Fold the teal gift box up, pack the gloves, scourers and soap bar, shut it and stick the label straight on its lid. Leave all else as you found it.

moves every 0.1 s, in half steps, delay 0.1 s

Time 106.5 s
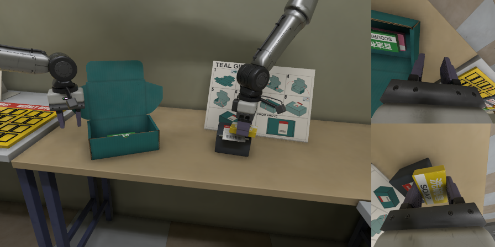C525 R550590431500600500464500407051e591478456 L413588424500600500407500463037e346516385

R379500515499474502500
R378500517500476500500
R379500515500476500500e454586501
R379500515502474501500e445590505
R381500516502474501500
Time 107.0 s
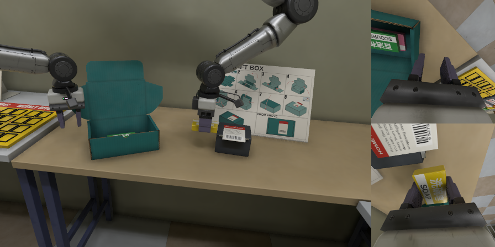C525 R518590435500600500487500401051e582498455 L413588424500600500407500463037e346516385

R379498515500476500500
R379498515500476500500
R379500515500474500500
R380500513500474500500e401580516
R379498515500476500500
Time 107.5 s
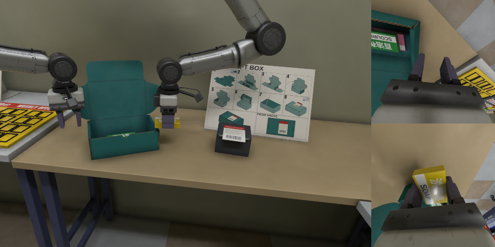C525 R486590438500600500511500401051e562521455 L413588424500600500407500463037e346516385

R378500517500476500500
R382502514500476500500
R396516513500478500500
R418534509499482502500
R454554505499490502500
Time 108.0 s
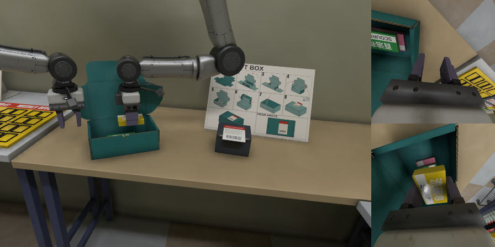C525 R455592442500600500532500405051e534537459 L413588424500600500407500463037e346516385

R486562501
R502554501
R502536501500500500513
R500518500
hold
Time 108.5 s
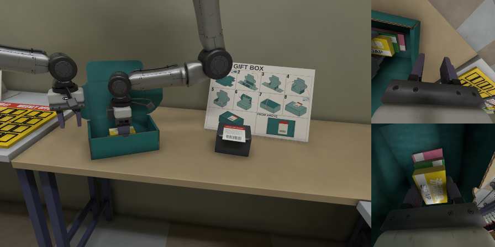C525 R449605443500600500537500407051e527540460 L413588424500600500407500463037e346516385

hold
hold
hold
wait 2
R500478500e503498508 L490494497502514496503
R502454501500500500475 L479486493503532495500
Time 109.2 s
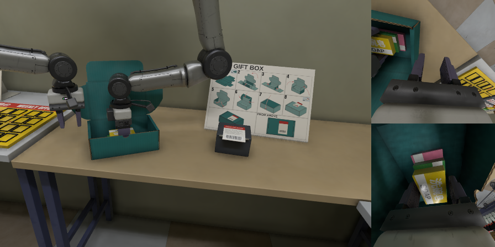C525 R449606443500600500536500407064e526540460 L413588424500600500407500463037e346516385

R509432505 L464478495505548491500
R525424509499500502500 L461474497506558489500
R559438517496500507500 L460476506507562488500
R588462526493502510500 L466478518508562489500
R608478532491502509500 L472480528511562488500
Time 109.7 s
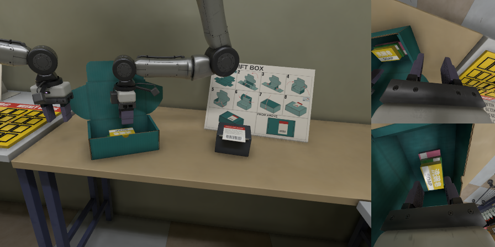C525 R454590444497600499536500407042e536536463 L405582423509600502401509506040e329510393

R608482532493502510500 L473480533513562489500
R604482530492502511500e611416529 L472482540513562489500e446478569
R603480532492500511500 L474484545513562489500
R598478545492500511500 L475484548515562490500
R584474556490502511500 L474482545515564490500
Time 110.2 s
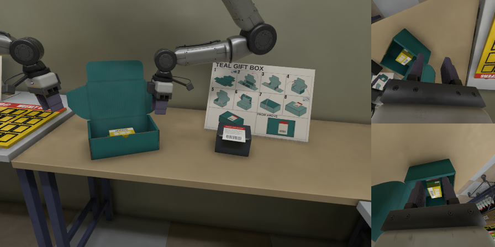C525 R482584453488599491535496407039e566516470 L397577432521598505421514560040e314504410

R550470576489502512500 L474482545515562490500
R517466597491502513500 L475484543513558489500
R491466606492502511500 L483490527508536493500
R483468597491500509500 L493496510504514497500
R487480559494500506500 L501500498
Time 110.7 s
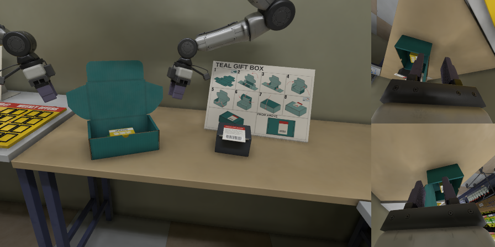C525 R493576474477596483535491407039e578497480 L391573443532595503462510592040e304496423

R496492520
hold
hold
hold
hold
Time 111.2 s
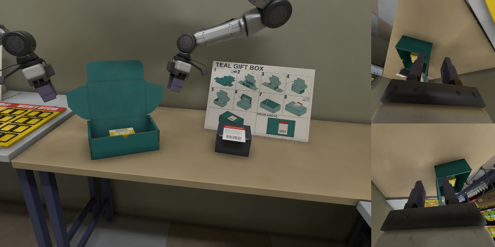C525 R491573482474595480535490407039e577496484 L391573443532595503463510592040e304495423

R484502492501498498490 L516500504499498502490
R467502485502496496480 L537500508500496504480
R450500478503494495500 L556500514498494508500
R442500474506494494500 L568500518498494508500
R437500474506496494500 L567500522498496508500
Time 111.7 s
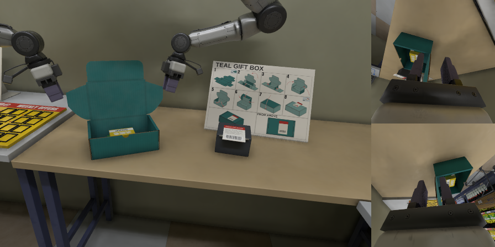C525 R485573479477595481537490408025e573502485 L398573444529596503460510591040e309503423

R444500477 L555500520499498506500
R466500487501500498500 L532500512
L511500506
hold
R500500500500500500480 L500500500500500500480
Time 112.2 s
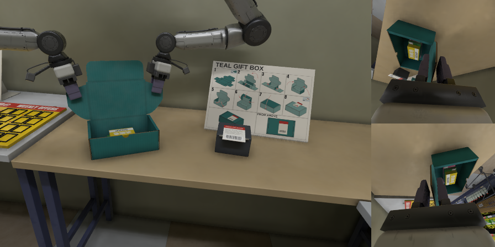C525 R474573475480597483538492408019e563512486 L409573449525597502458509590020e320516424

hold
hold
hold
hold
hold
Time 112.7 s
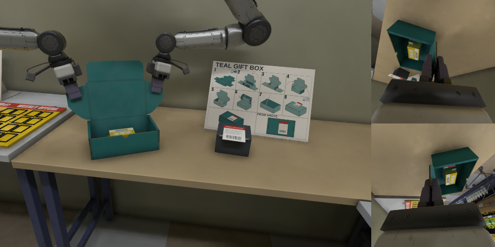C525 R474573475480597483538492408002e563512486 L409573449525597502458509590006e320516424

hold
hold
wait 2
R504500493502512501500 L504500493504490502500
R505500487506524501500 L507500486509478505500
R508500477512538504500 L512500477515466506500
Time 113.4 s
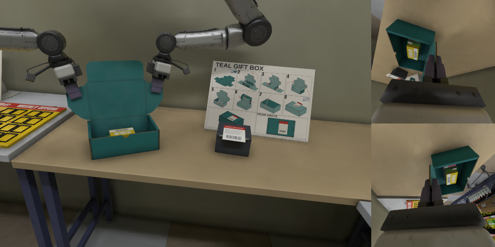C525 R475573474479597486533493406002e564512485 L410573448524597505453507588002e321517423

R508500472513546505500 L514502473517456507500e531506437
R507502470513552505500 L516504474518452505500
R504502471512552507500e514506435 L517504477519452503500
R502504471513552509500e510508435 L517506477517452502500
R502506471513552509500e504508432 L517508480518450500500
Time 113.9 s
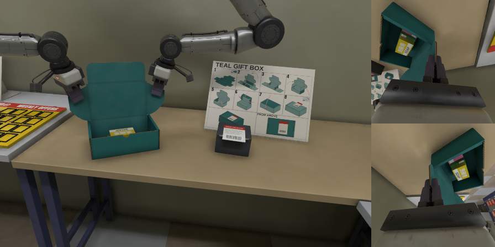C525 R476574467473596509491506401002e569513469 L413574442513596527422493563002e329518407

R499506472511552510500 L518508483516450499500
R499508472510552512500 L518508483515452497500
R495508475508552511500 L518508487514452496500
R493506478505552512500 L519506490510450494500
R490506481502552513500 L518506491511450492500e551502464
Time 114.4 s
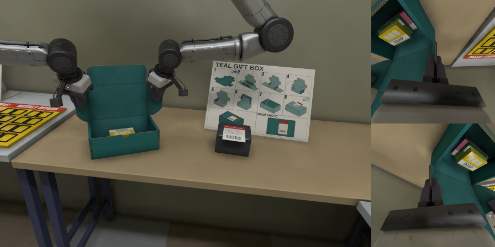C525 R476575460472591531445512417002e569515450 L418575437498590543403489521002e342518391

R489506483504552514500 L519508494513450493500
R490508481505550516500 L519508494515452492500
R490508481505550516500e477508445 L520510492516454491500
R490510481508548520500e476506447 L520512492521456491500
R490514481511546522500e474504446 L520514492524456492500
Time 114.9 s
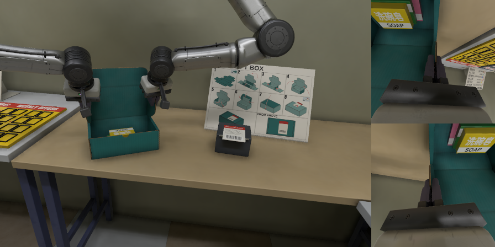C525 R473577455478585548413504452002e563517434 L423577436484585551403497476002e356518381

R493518478519542524500e474502446 L519518490532462494500
R496524478525534525500 L516524486537470499500
R501530478534520525500 L512532481542484506500
R507536479543508521500 L509536480545494513500
R508540481549498515500 L506540480544502519500
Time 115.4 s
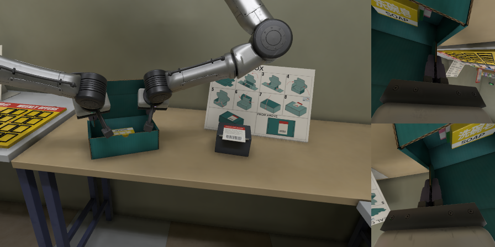C525 R472583449477564573403491477002e557518421 L427583432469564571412509453002e370519378

R507538486546494511500 L504538484541506521500
R504524493528496506500 L502524492525504513500
R501510498
R500502500500500500500 L500500500
hold
R500500500
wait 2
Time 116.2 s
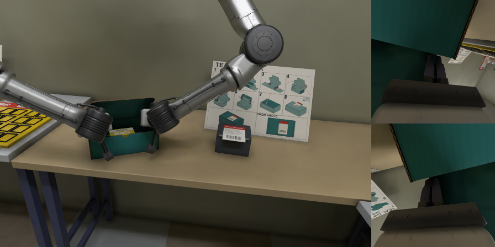C525 R474589447470541586405491472002e552522420 L428589429465541584410510458002e377524382

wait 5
R500500500500500500524
hold
L500500500500500500500
hold
hold
hold
hold
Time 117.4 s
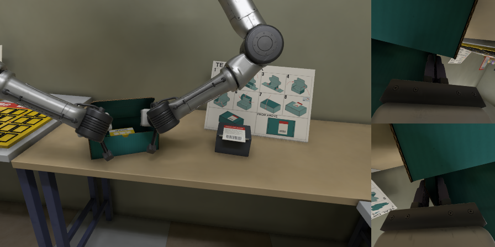C525 R474589447470541586405491472026e552522420 L428589429465541584410509458002e377524382

R509488480
R523468449500500500512
R527458428506488489500
R519462429513470471500
R508468438521456457500
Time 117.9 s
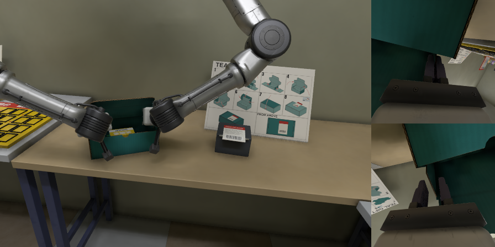C525 R477584438469541586405494469026e555517417 L428589429465541584410509458002e377524382

R502472445524450450500
R498474449523448449500
R499474447523446449500
R497472453524446447500
R495470459524446447500
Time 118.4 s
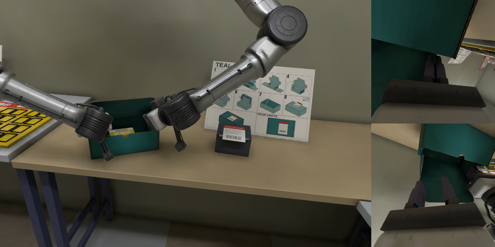C525 R478576423450542576435540435038e562510415 L428589429465541584410509458002e377524382

R485462476524446447500
R475450496525446448500
R468442513524448450500
R465440520523450451500
R470452518518460462500
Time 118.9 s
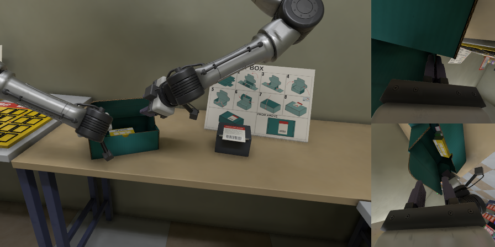C525 R473565418440554559498572431038e569501414 L428589429465541584410509458002e377524382

R484474509510478481500
hold
hold
R502502501500500500500
hold
